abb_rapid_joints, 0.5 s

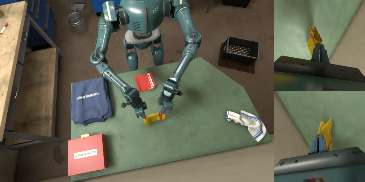R joints 83 23 -84 59 77 -64 -54, 680 -131 971, 40 19 -90, -91 2 -41, 4. L joints 90 3 -101 46 89 -58 -47, 675 -5 975, 40 -20 -90, 91 -1 40, 4. Torso joints 424. Base. Camera 871 -138 1843, -39 -1 -92, 18 98 -8
T_ROB_R: MoveAbsJ [82.7,22.5,-83.8,58.7,77.0,-63.6,-54.2], vmax, fine, tool0;
T_ROB_R: g_MoveTo 4.0;
T_ROB_L: MoveAbsJ [90.5,2.6,-100.8,46.1,89.4,-57.6,-47.0], vmax, fine, tool0;
T_ROB_L: g_MoveTo 4.2;
Set_torso [423.6];
Set_base [0.0,0.0,0.0];

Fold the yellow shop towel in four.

T_ROB_R: MoveAbsJ [81.8,20.6,-83.6,54.4,76.6,-61.8,-56.6], vmax, fine, tool0;
T_ROB_R: g_MoveTo 6.1;
T_ROB_L: MoveAbsJ [88.6,-0.2,-100.0,39.6,89.5,-56.3,-50.7], vmax, fine, tool0;
T_ROB_L: g_MoveTo 6.1;
